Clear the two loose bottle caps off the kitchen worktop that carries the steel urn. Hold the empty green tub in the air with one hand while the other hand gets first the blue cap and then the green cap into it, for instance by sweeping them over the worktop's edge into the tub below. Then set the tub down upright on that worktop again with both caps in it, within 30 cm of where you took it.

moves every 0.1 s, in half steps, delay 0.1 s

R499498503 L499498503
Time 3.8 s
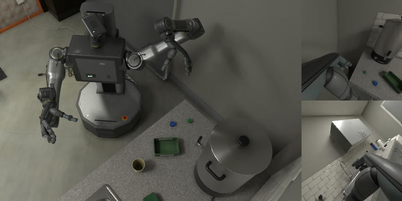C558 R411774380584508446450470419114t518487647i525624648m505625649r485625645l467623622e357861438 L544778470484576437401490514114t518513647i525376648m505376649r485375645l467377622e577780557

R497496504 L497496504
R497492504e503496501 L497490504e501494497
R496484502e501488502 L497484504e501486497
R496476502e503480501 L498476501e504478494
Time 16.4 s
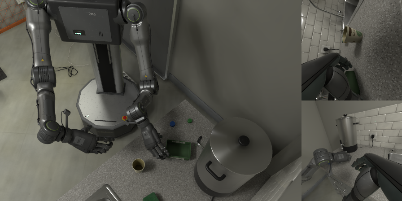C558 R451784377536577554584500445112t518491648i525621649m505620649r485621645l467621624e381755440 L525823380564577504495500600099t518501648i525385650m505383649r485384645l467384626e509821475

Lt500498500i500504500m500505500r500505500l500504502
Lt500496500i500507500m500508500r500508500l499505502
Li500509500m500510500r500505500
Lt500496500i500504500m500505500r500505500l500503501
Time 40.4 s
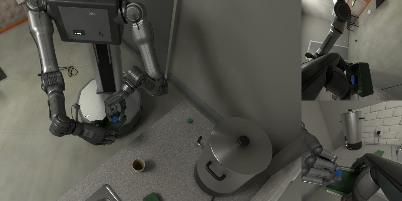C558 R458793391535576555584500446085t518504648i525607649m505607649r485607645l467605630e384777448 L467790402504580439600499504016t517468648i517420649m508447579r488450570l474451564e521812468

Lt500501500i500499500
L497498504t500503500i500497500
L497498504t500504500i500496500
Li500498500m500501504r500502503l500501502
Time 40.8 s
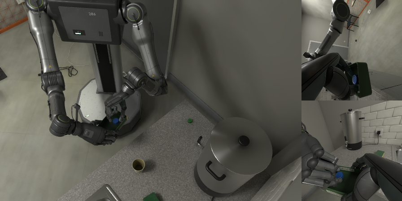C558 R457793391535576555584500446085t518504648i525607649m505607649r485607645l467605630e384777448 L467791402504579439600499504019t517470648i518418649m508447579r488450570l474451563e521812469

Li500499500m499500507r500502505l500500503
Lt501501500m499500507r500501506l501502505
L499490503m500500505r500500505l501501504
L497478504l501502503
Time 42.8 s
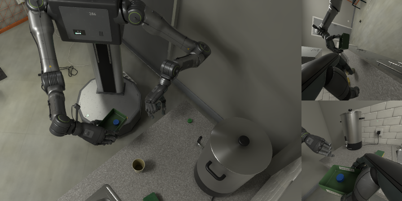C558 R458793391535576555584500446085t519505648i525607649m505608649r485607645l467605630e384777448 L525799414527577443591499543025t518475648i518414649m508448588r488452579l475453571e585778518

L616554525496474497500
L616554525496476497500
L611554525497476499500
L605556526497478499500
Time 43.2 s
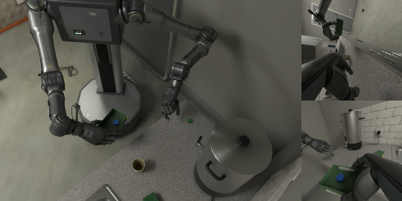C558 R457793391535576555584500446085t519505648i525607649m505608649r485607645l467605630e384777448 L545808418536576447583499556025t518475648i518414649m508448588r488452579l475453571e591766533

L592554523497480499500
Rt499518500i500491501m500495500 L578552521497484499500
L559544519497488499500
L541536516499492498500
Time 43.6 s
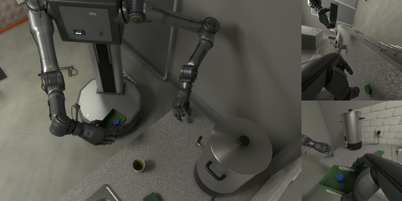C558 R458793391535576555584500446085t518505648i525608649m505608649r485607645l467605630e384777448 L561818422542576450576500565025t518475648i518414649m508448588r488452579l475453571e592763541

L523524511
L512512507
hold
hold
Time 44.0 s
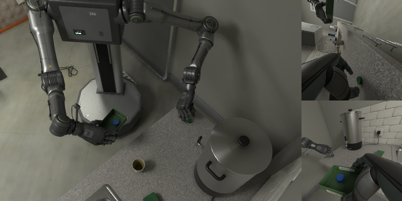C558 R458793391535576555584500446085t518505648i525608649m505608649r485607645l467605630e384777448 L566823423543576451575500566025t518475648i518414649m508448588r488452579l475453571e592764543

hold
hold
L498500501
L500504500
L500510500
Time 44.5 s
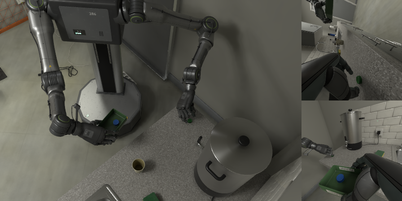C558 R457793391535576555584500446085t518505648i525608649m505608649r485607645l467605630e384777448 L566823423544575451575500566025t518475648i518414649m508448588r488452579l475453571e592765543

L500512500
L498512501
L499510503499500498500
L497510504
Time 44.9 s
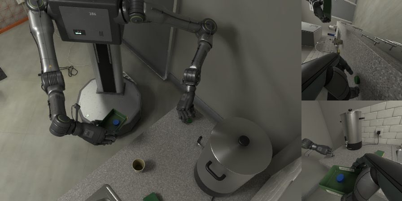C558 R458793391535576555584500446085t518505648i525608649m505608649r485607645l467605630e384777448 L567826422544575451575500567025t518475648i518414649m508448588r488452579l475453571e590769544

L497510504
L497512504
L499510503t500499500i500501500
L499496503
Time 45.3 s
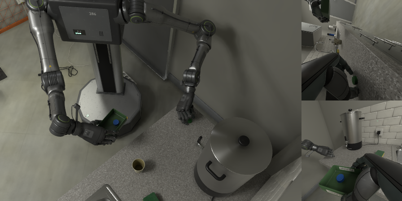C558 R457793391535576555584500446085t518505648i525608649m505608649r485607645l467605630e384777448 L566827423544575451575500566025t517475648i517414649m508448588r488452579l475453571e589772544

Lt501495499i501504499m500500499r500500499l500500499
Lt501492499i501507499m500500496r500500496l500500497
Ll501500497
Lm500500496r500500496l501499497
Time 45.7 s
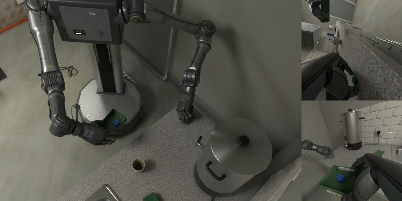C558 R458793391535576555584500446085t518505648i525608649m505608649r485607645l467605630e384777448 L567827422544575451575500567016t518468647i518420648m508448585r488452575l475453568e590772544

Lt500497500i500503500m500500496r500500497l501499497
Lt500504501i499497501m500500503r500500503l500501502
Lt500501501i499500501m500500506r500500505l500501504
Lt500498501i500503501
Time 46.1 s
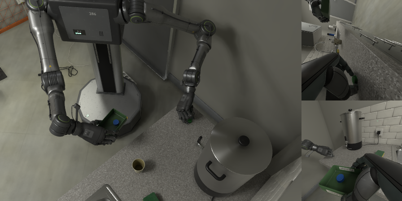C558 R458793391535576555584500446085t518505648i525608649m505608649r485607645l467605630e384777448 L567827422544575451575500566017t518469648i518419649m508449586r489452577l475454569e590772544

Lt500495500i500505500
Lt500498500
Lt500495499i500506499m500500499r500500499l500500499
Lm500500497r500500497l500500497
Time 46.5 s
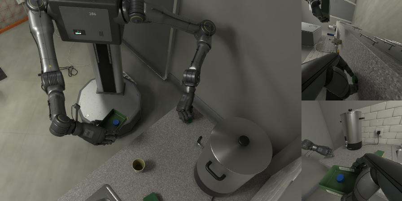C558 R457793391535576555584500446085t518505648i525608649m505608649r485607645l467605630e384777448 L567827422544575451575500566012t518466648i518423649m508448588r489452578l475453570e590772544

L497492504m500500496r500500496
L497486504i501504499m500500496l500499497
L497474504t501495499m500500497r499499497
L499462503m500500498l500499498
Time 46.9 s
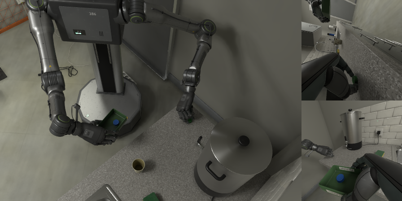C558 R458793391535576555584500446085t518505648i525608649m505608649r485607645l467605630e384777448 L566826423544575451575500567011t518465648i518424649m508448583r488452574l474453567e590769544

L499456503
L499458503
L497468504
hold
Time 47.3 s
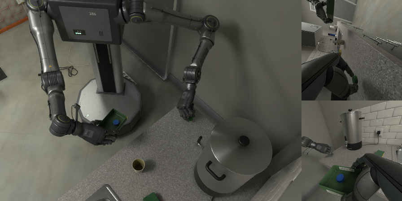C558 R457793391535576555584500446085t518505648i525608649m505608649r485607645l467605630e384777448 L566819422544575451575500566011t518465648i518424649m508448582r488451572l474452565e593760542

hold
hold
L485482501500502500500
L467464496500506500500
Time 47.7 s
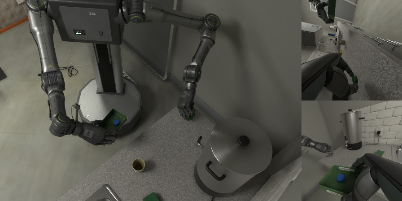C558 R458793391535576555584500446085t518505648i525608649m505608649r485607645l467605630e384777448 L566818422544575451575500566011t518465648i518424649m508448582r488451572l474452565e593759542

L442446490500512500500
L423436485500516500500
L405434481501520502500
L392438478503522501500
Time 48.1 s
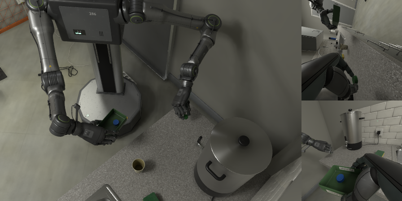C558 R457793391535576555584500446085t518505648i525608649m505608649r485607645l467605630e384777448 L554809419540575448580500560011t518465648i518424649m508448582r488451572l474452565e593757536

L384444475503524501500
L381448472503524501500
L379450473501524502500
L376450472501526502500t501494499i500505499m500500498r500500499
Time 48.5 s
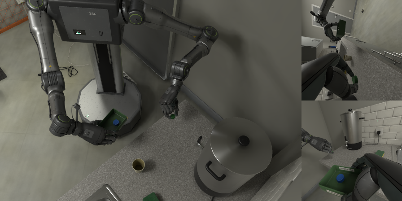C558 R458793391535576555584500446085t518505648i525608649m505608649r485607645l467605630e384777448 L534800414532576444588499548011t518465648i518424649m508448582r488451572l474452565e588772522

L377450474504526503500t501493498i500506498r500499498l501500499
L378450471503526501500t501492498i501507498m500499497r500499498l501500498
L379452473503524501500m500499497r500499498l500499498
L378452471503524501500r500499498l500499498
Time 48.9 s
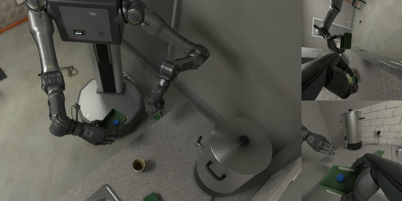C558 R457793391535576555584500446085t518505648i525608649m505608649r485607645l467605630e384777448 L513792408523577441594499535011t518465648i518424649m508447579r488450570l474452564e575788501

L379452473503524501500r500499498
L378450471503526501500t500495499i500505499r500500499
L379452473503524501500t500494499i500506499l501500501
L379456473501524502500i500505499m500500501r500500501l501501501
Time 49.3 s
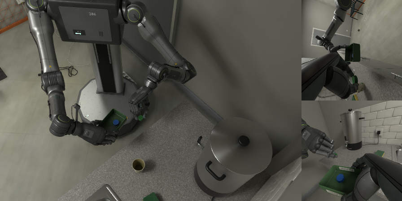C558 R457793391535576555584500446085t518505648i525608649m505608649r485607645l467605630e384777448 L492785402513578439598499520011t518465648i518424649m508447578r488450569l474451563e554797478

L379470473501522502500t501494499i501506499
L381486472501520502500t501495499i501505499m499500502r500500501l500501501
L389508475503518501500r500501502l500500501
L404526479503514501500m500500502
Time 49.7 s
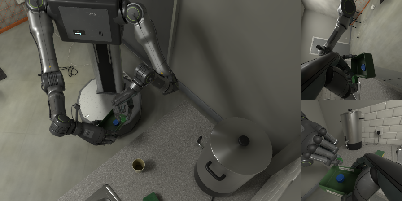C558 R457793391535576555584500446085t518505648i525608649m505608649r485607645l467605630e384777448 L472782397505579439600500508011t518465648i518423650m507447579r488450571l474452564e529803464

L430538487l501500501
L455540493500504500500t500497499i500504499
L478536499498502501500t500499500i500501500m500500499l500500499
L490526502t500501500i500499500l500500499
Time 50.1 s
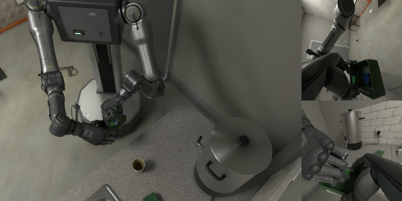C558 R457793391535576555584500446085t518505648i525608649m505608649r485607645l467605630e384777448 L462789395502580439600500504012t518465648i518423650m508447580r488451572l475452565e515810464

L496516502
Lt500501500i500499500
Li500499500
Lt500503500i500497500
